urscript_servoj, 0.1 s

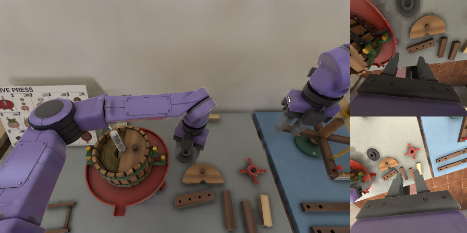R joints 135 79 62 124 64 123 14, 390 -316 358, 0 1 -100, -20 -98 -1, 32. L joints 85 11 90 96 56 119 22, 374 -40 228, -20 9 -98, -40 -92 -1, 50. Torso joints 794. Base. Head 0 52. Camera 125 -1 753, 62 0 -79, 0 -100 0
servoj([2.3596, 1.3863, 1.0796, 2.1718, 1.1121, 2.1409, 0.2384]) # right
rq_move(168) # right
servoj([1.4790, 0.1913, 1.5793, 1.6798, 0.9737, 2.0726, 0.3907]) # left
rq_move(120) # left
set_torso([0.794])
set_base([0.000, 0.000, 0.0000])
set_head([0.0013, 0.9067])

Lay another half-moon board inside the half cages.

servoj([2.3842, 1.4140, 1.0640, 2.1619, 1.0660, 2.1868, 0.1478]) # right
servoj([1.3838, 0.0148, 1.5288, 1.4420, 0.9206, 2.0105, 0.2939]) # left
set_torso([0.796])
set_base([0.000, 0.000, 0.0002])
set_head([0.0022, 0.9040])
